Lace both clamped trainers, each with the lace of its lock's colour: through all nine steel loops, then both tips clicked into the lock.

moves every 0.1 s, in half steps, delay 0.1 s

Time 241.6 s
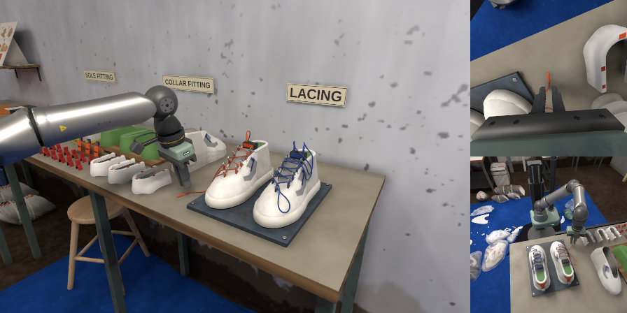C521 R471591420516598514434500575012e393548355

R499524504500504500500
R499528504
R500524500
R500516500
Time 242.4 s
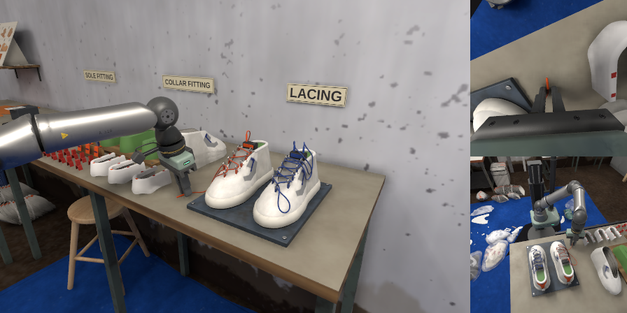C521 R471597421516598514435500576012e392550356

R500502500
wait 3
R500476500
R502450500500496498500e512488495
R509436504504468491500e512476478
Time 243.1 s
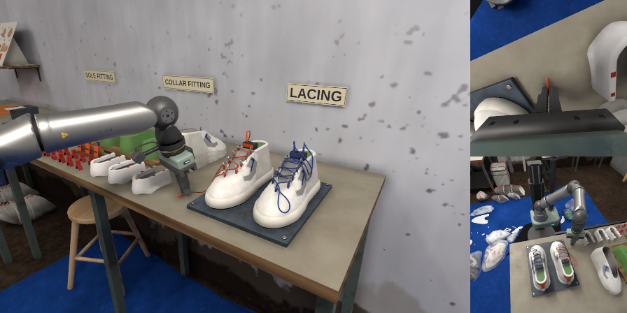C521 R471595421516598514435500576004e393549356

R518438511509438482500e513458462
R534442512510422476500e523450454
R545450517511416472500e540448456
R552456517513414472500e552448455
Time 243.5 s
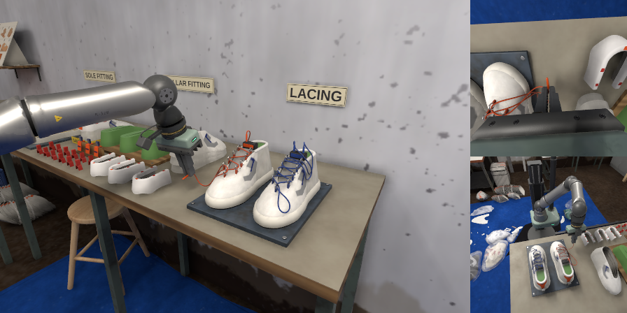C521 R476582423520595526411506545004e397541349

R551462512512416474500e565448454
R545468503510416476500e571452453
R534468494506414477500e572460456
R526472486501412480500e574472468
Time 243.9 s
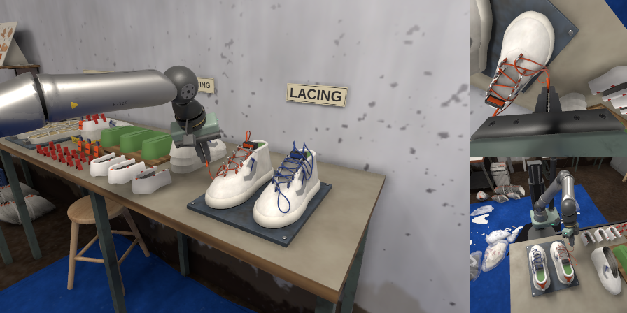C521 R486573425514588545404524484004e410530339

R523474481496412481500e571486488
R524480479494412482500e568498508
R528488476494414484500e567510522
R536500478498424493500e572522534
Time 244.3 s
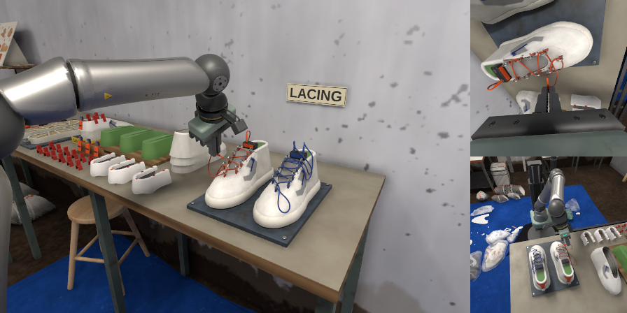C521 R492567421495588547439535429004e426526336

R539510483499442504500e575528539
R529518493499468506500e551522529
R512520501500488502500e519510515
R501512502
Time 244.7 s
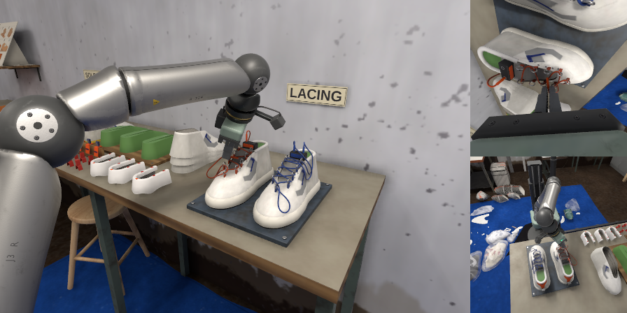C521 R499569418477589540476534409004e440531343

hold
R502500500500502500500
hold
R500500500
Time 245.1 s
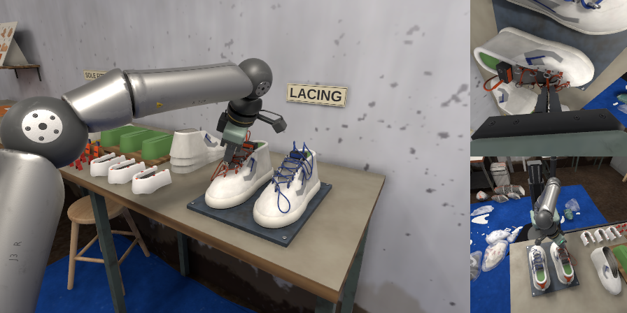C521 R500571418476589540477534409004e440531343

hold
hold
R502500499
R506500499
R508502500
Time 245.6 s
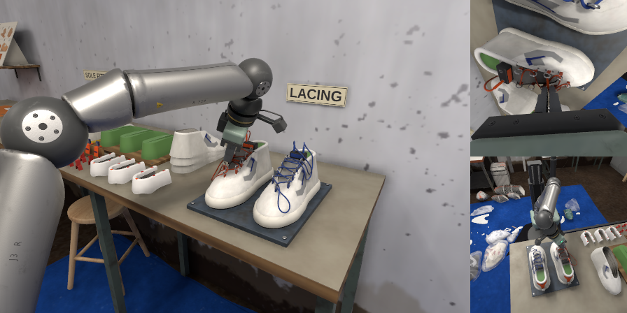C521 R500570418476589540476534409004e440531343

R509502498
R513502499499506494500
R516504500497516487500
R516504502495534480500
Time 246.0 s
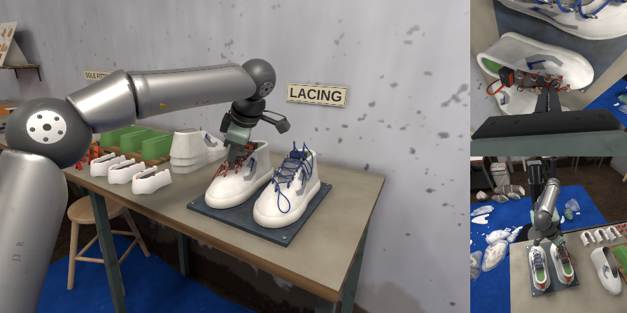C521 R502571418479589540475534409004e441532344

R518504500494548476500e439492496
R512502501493544478500
R506502501493530486510
R504500501498514493509
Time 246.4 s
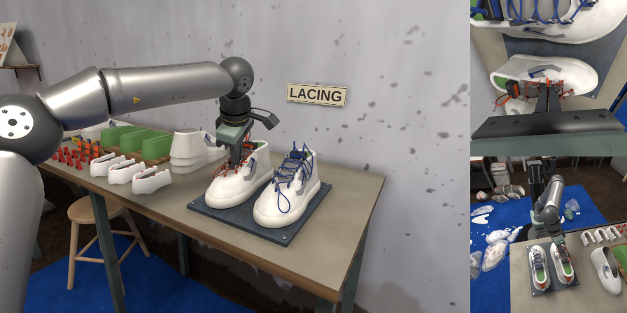C521 R506572418504592538455536418004e430530343

R502502500
hold
R498498500
R497488497
